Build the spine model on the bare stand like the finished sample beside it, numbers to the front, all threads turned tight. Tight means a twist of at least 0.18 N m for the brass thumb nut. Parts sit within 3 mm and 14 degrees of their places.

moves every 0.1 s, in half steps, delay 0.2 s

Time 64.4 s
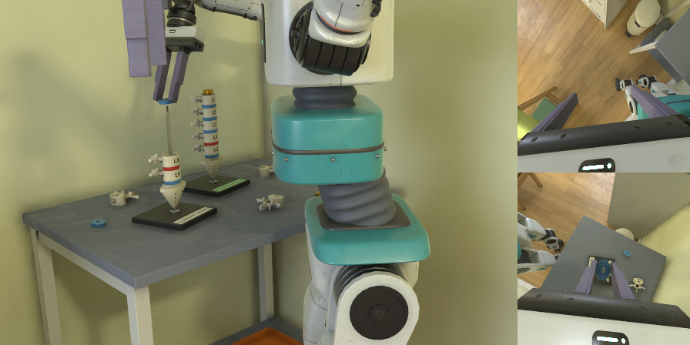C515 R440561647479591464414500550034e522517698 L464524467500600500499500600128e530474437

R500510500
R500510500
R500512500
R500512500
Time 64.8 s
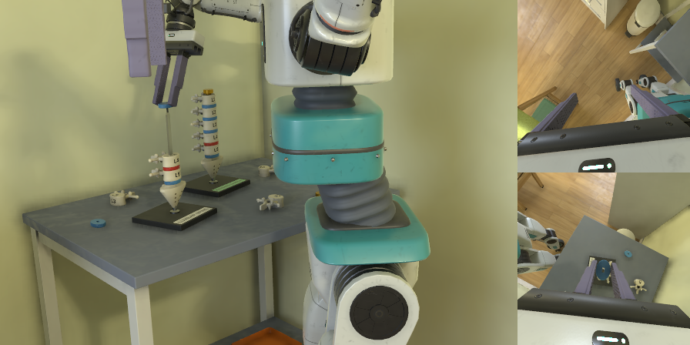C515 R440563647479591463413501550034e522517698 L464524467500600500499500600128e530474437

R500510500
R500510500
R500510500
R500510500
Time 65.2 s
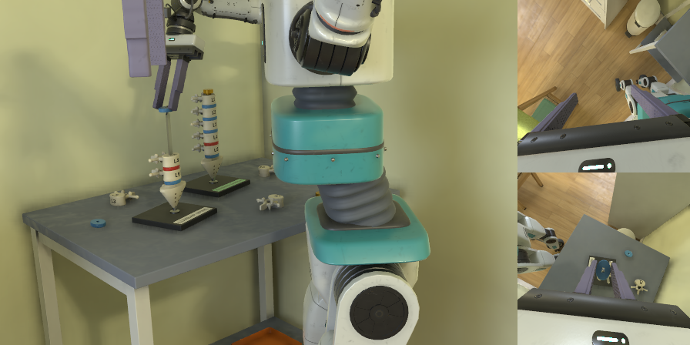C515 R440565646479591463413501550034e523517698 L464524467500600500499500600128e530474437

R500512500
R500512500
R500510500
hold
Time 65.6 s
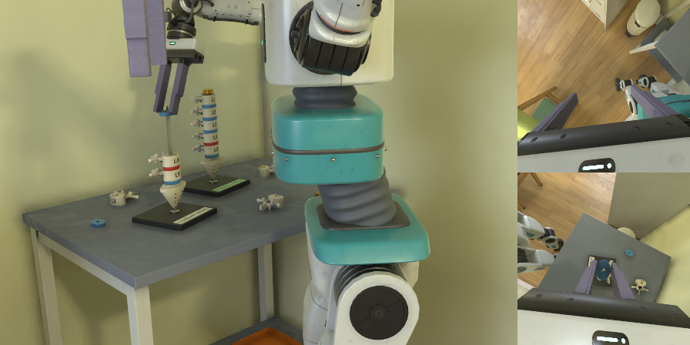C515 R440568647479591463413500550034e523517698 L464524467500600500499500600128e530474437

hold
hold
R500514500
R500532500
R500552500502500501500
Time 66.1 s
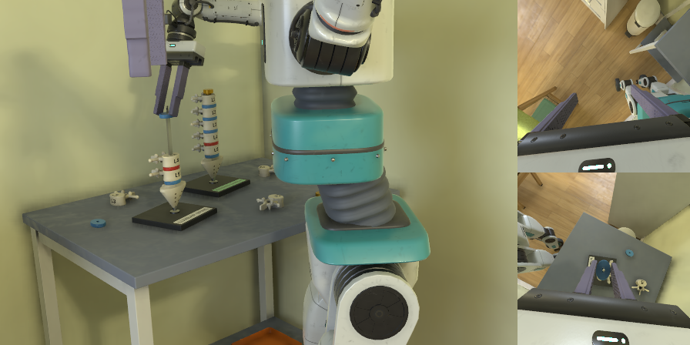C515 R440569647479591463413501550034e523517698 L464524467500600500499500600128e530474437

R500562500
R501562498
R501556498
R500546500
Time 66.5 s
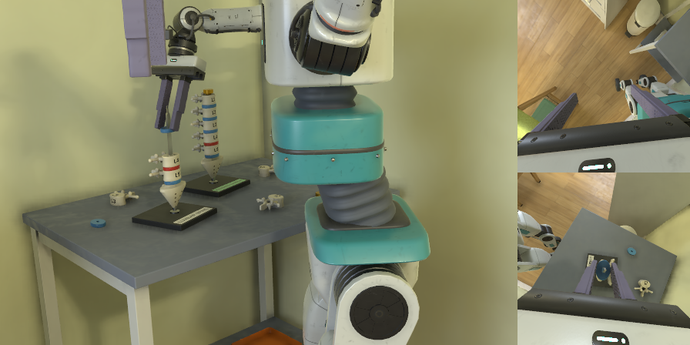C515 R440579647479591464413500550034e524517698 L464524467500600500499500600128e530474437

R500538500
R500526500
R500516500500500500517
R500508500
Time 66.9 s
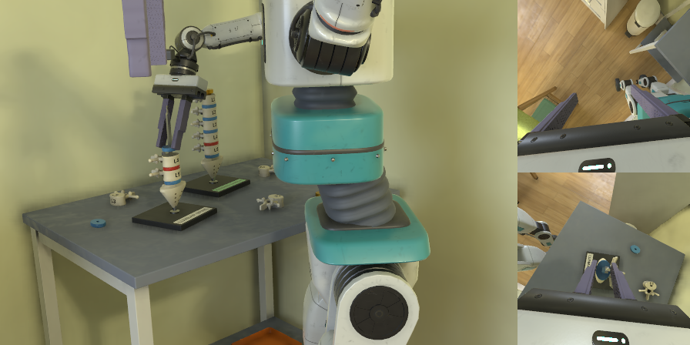C515 R440590647479591463413500550034e523517698 L464524467500600500499500600128e530474437

hold
hold
R500500500
hold
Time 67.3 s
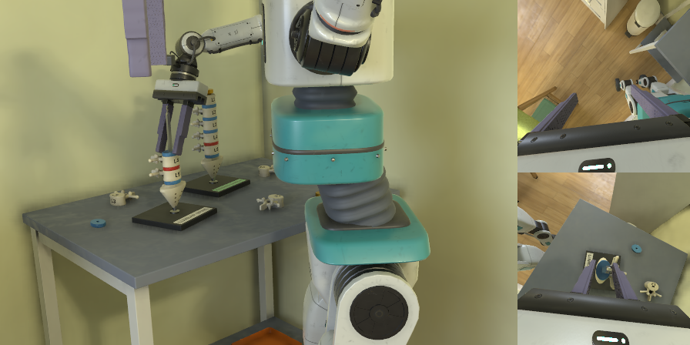C515 R440592647479591463413500550050e523517698 L464524467500600500499500600128e530474437

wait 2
R500476500
R500448500
R500418500
R500396500
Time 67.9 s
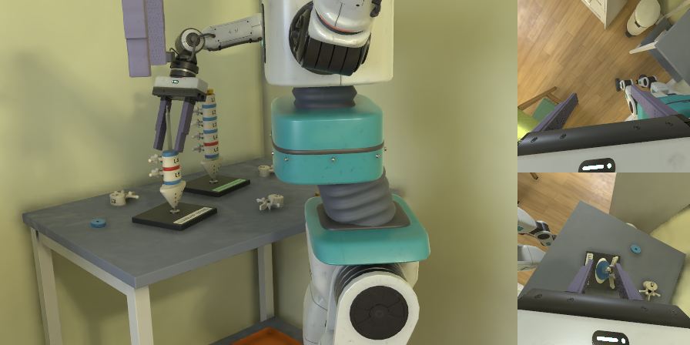C515 R440588647479591463413500550051e523517698 L464524467500600500499500600128e530474437

R500386500
R497386500
R487392510505502496500
R470406525511502493500
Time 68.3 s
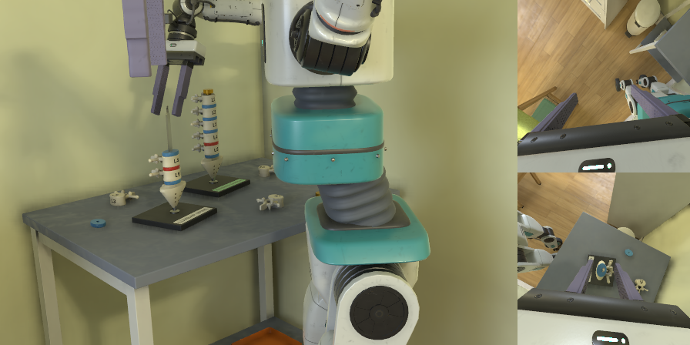C515 R440565647478591464413499550051e524516698 L464524467500600500499500600128e530474437

R447462542515504491500e416500491 Le500500500
R429524559517504488500e423500486
R427562562516504489500e435504485
R433582557515504491517
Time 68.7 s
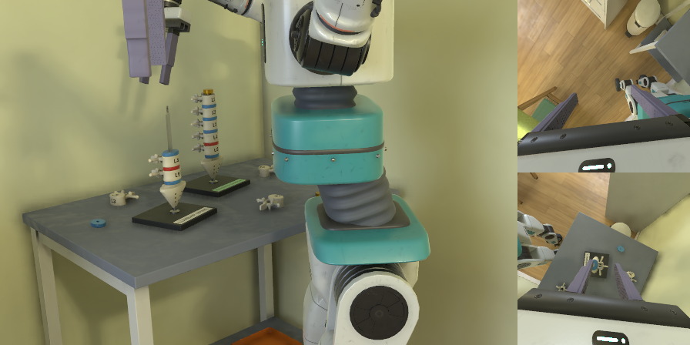C515 R431551654483594472414500552051e510517697 L464524467500600500499500600128e530474437

R441592553515504494500
R445598548515504494500
R446602547515502494500
R449604544512502494500
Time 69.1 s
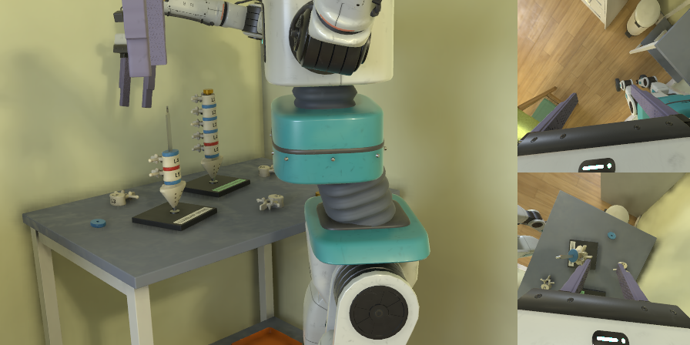C515 R417568666489598482416501554068e497519694 L464524467500600500499500600128e530474437

R453606542511504496500
R455608541511504496500
R459612537512502494500
R463612535514502495500
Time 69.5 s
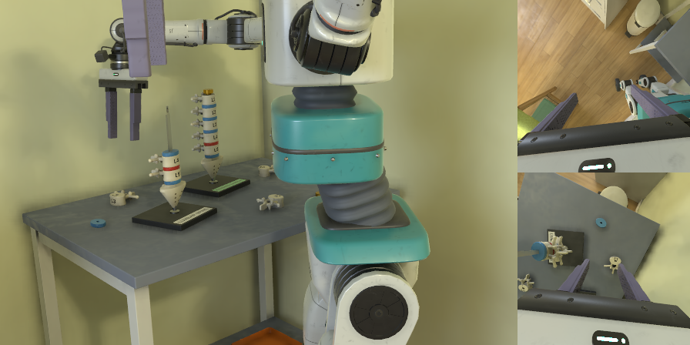C515 R407591675494599490417501556068e487524689 L464524467500600500499500600128e530474437

R470606530512502497500
R478594521510500497500
R486574515507500498500
R494550508506500499500
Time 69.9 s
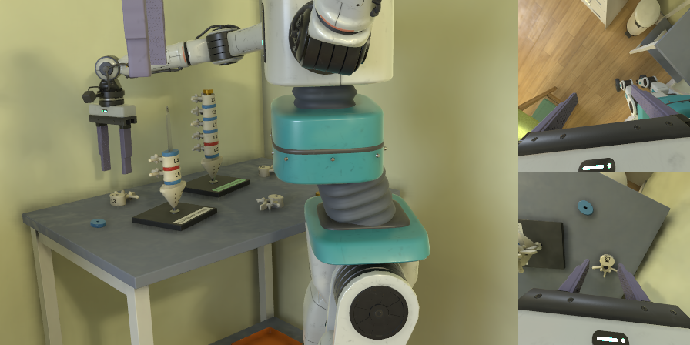C515 R399613681499600497418501557068e475532680 L464524467500600500499500600128e530474437

R499526504
hold
hold
hold
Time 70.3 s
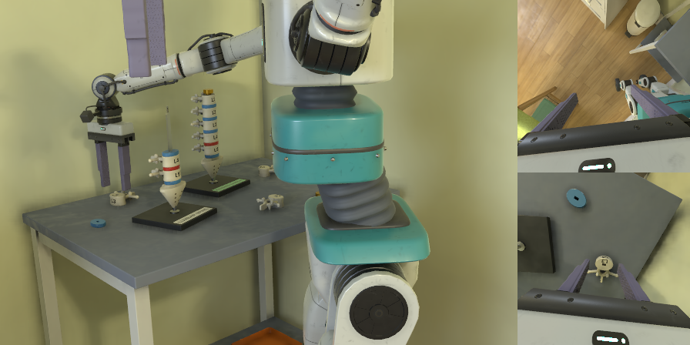C515 R398622683500600500418500558068e471537675 L464524467500600500499500600128e530474437

R499516502
R499532502500502500500
R500540500
R500540500
R498532499
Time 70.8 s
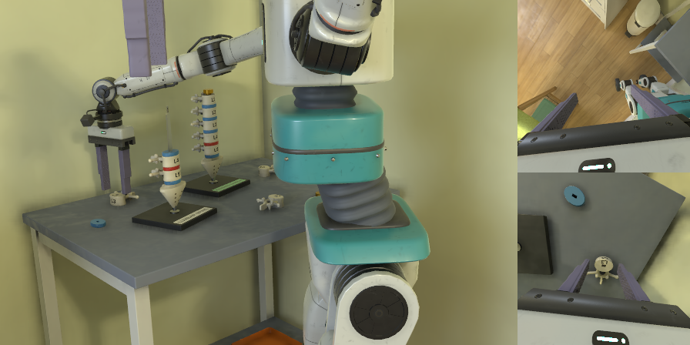C515 R398626683500600500418500558068e470539673 L464524467500600500499500600128e530474437

R500522500
hold
R500502500
hold
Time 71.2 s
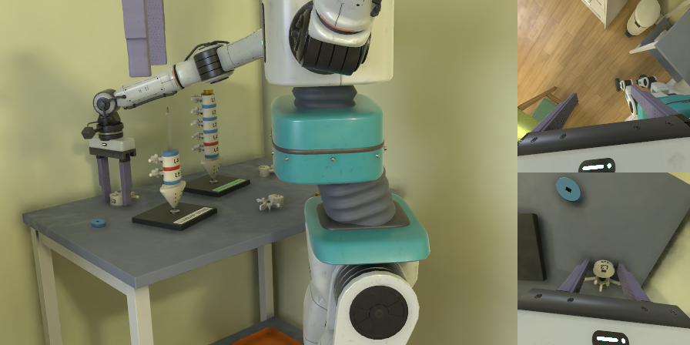C515 R398633683500600500419500558068e468542670 L464524467500600500499500600128e530474437

hold
R500500500500500500460
R500500500500500500460
R500500500500500500460
hold
R500500500500500500460
